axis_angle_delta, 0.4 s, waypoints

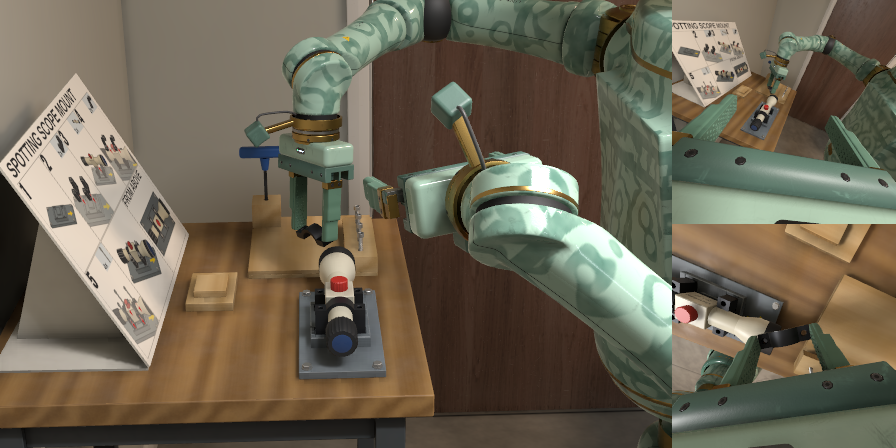R 508 -170 99, 4 12 -99, 57 -82 -7, 61. L 396 285 327, 19 -96 -18, -97 -21 10, 110. Base. Camera 510 1241 666, -2 -93 -37, -100 3 -1

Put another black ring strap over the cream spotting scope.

right position: -1.4 4.4 0.6; rotation: 0.23 -0.13 0.96 26.2; gripper: 5.1
left position: 0.0 0.0 0.0
base: 0.0 0.0 0.0
